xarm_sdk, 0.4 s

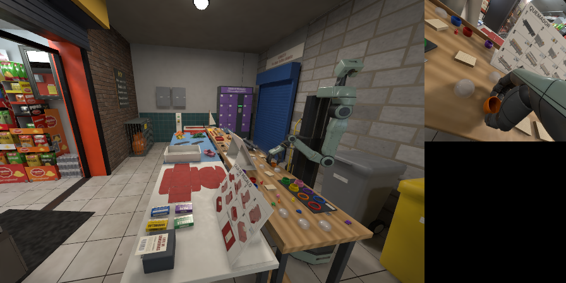R -26 -410 29, 0 0 -100, -14 -99 0, 42, tips 20 24 149, 31 84 150, 8 86 149, -13 49 74. Base. Camera 1046 -1124 565, -95 14 -28, 14 99 2
arm.set_servo_cartesian([-25.5, -409.7, 29.1, -179.9, 0.1, -8.0])
arm.set_gripper_position(310)
arm.move_thumb(19.6, 24.0, 148.6)
arm.move_index(31.1, 84.1, 149.9)
arm.move_middle(8.2, 86.2, 149.4)
arm.move_ring(-13.3, 48.8, 73.8)
base.move(0.0, 0.0, 0.0)

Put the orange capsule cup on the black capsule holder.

arm.set_servo_cartesian([-11.9, -412.4, 58.6, -179.9, 0.1, -5.5])
arm.set_gripper_position(202)
arm.move_thumb(20.3, 31.6, 147.6)
arm.move_index(30.2, 81.1, 149.6)
arm.move_middle(8.2, 84.2, 149.1)
arm.move_ring(-13.3, 49.8, 70.8)
base.move(0.1, 0.0, 0.0)
